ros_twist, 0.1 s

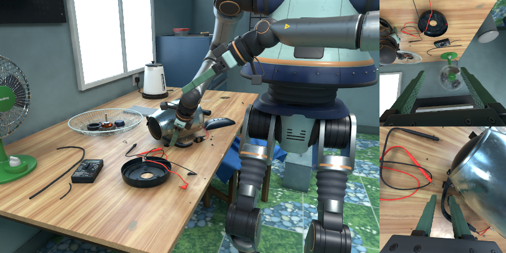R 7 -449 42, -30 -42 -86, -94 -2 34, 28. L 267 -283 327, 5 -81 -59, 100 6 -1, 80. Camera 983 -30 489, -88 -32 -34, -34 94 0

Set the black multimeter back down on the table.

right_twist: {linear: {x: -0.014, y: -0.025, z: -0.040}, angular: {x: 0.00, y: 0.00, z: 0.00}}
right_gripper: {position: 0.028}
left_twist: {linear: {x: 0.000, y: 0.000, z: 0.000}, angular: {x: 0.00, y: 0.00, z: 0.00}}
left_gripper: {position: 0.080}
